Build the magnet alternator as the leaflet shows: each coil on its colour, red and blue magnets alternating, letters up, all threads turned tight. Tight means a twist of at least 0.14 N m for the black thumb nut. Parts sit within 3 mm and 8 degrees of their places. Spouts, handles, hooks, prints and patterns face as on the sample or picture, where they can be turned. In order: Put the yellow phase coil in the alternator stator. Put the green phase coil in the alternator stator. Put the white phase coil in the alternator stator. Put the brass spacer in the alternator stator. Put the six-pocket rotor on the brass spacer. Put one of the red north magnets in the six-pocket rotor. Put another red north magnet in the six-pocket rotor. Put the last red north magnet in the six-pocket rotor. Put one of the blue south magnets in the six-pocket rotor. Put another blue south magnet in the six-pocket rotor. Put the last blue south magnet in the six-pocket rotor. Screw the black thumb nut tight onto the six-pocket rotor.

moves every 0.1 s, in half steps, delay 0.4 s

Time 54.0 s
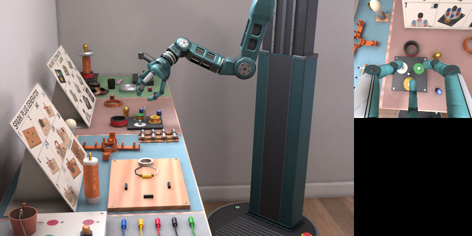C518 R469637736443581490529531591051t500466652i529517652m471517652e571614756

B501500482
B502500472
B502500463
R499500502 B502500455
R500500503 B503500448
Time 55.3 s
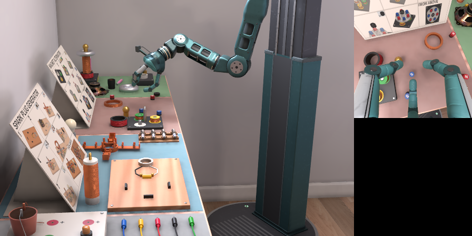C518 R463637778443582509556531577051t500466652i529517652m471517652e565614766

B505500415
B504500416
B504500418
B504500422
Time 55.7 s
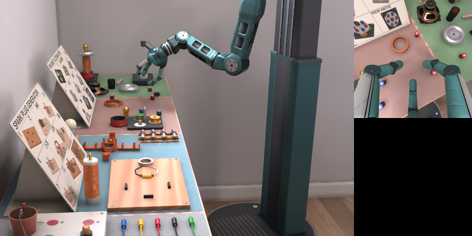C518 R468637810447582522573531561051t500466652i529517652m471517652e564614773

B505500426
B504500431
B504500437
B503500444
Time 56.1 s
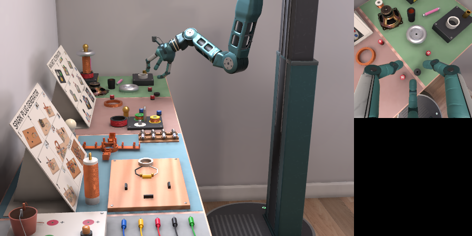C518 R481637840454582534586531542051t500466652i529517652m471517652e565614781

B503500451
R498500499 B502500459
B502500468
B501500477
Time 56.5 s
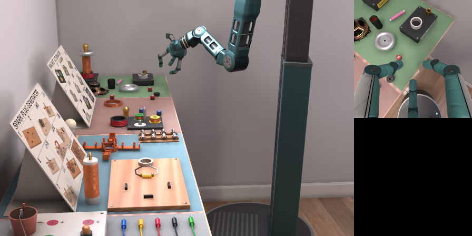C518 R495637861461582543592531524051t500466652i529517652m471517652e566614786

B501500486
R498498499 B502500494
B508500499
R498500499 B519500499
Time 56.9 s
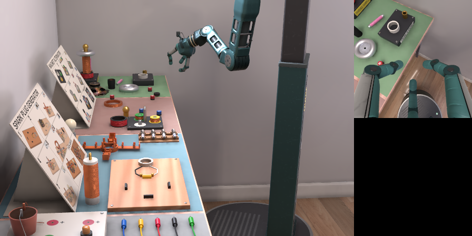C518 R506637872466582547594531513051t500466652i529517652m471517652e567614789

B532500497
B544500495
B553499494
B560499493
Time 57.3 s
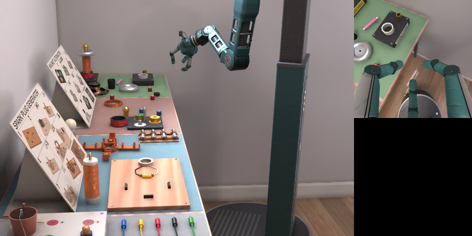C518 R506637874467581548594531512051t500466652i529517652m471517652e564614791

B565499494
B567500496
B565500495
B560500495
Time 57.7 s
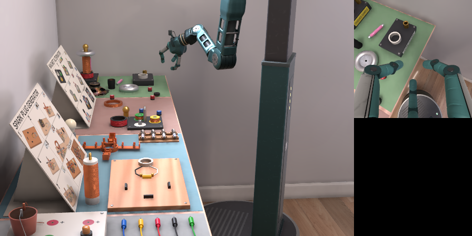C518 R488637881468582548595531511051t500466652i529517652m471517652e545614798

B554499494
B545500496
B535500498
B522500499
